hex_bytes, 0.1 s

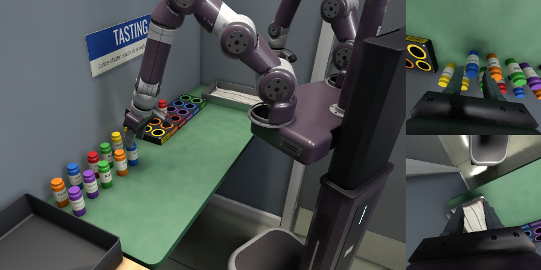R 295 556 1277, 0 100 0, -67 0 -74, 44. L -216 597 898, -30 94 16, -46 0 -89, 44. Base. Camera 706, 1 54 84, 100 -2 0

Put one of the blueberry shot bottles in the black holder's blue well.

8008008008008008008717ED7FD80B800800800895800800800
